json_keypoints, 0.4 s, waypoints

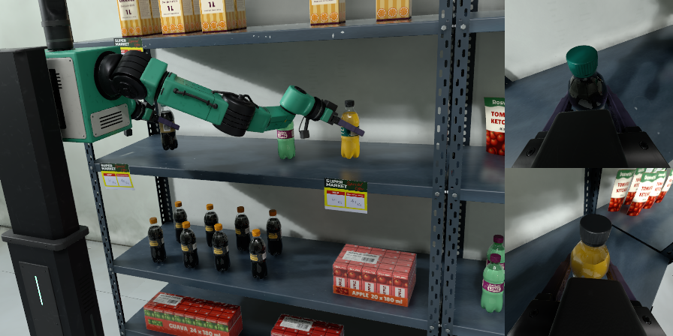R 602 -595 967, 55 -64 -53, -76 -65 0, 56. L 598 82 966, 78 -33 -53, -39 -92 0, 56. Camera -878 -943 1348, 86 41 -31, 41 -91 -8
{"right": {"points": [536.0, -517.9, 1030.6, 631.3, -570.4, 967.1, 573.2, -620.0, 967.0]}, "left": {"points": [504.3, 121.5, 1029.8, 583.1, 47.2, 965.8, 612.5, 116.8, 965.8]}}

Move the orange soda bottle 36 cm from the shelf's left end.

{"right": {"points": [457.5, -400.6, 1031.8, 563.1, -424.2, 968.6, 525.1, -485.0, 968.5]}, "left": {"points": [502.4, 122.2, 1031.1, 582.2, 49.9, 967.3, 609.8, 115.4, 967.3]}}
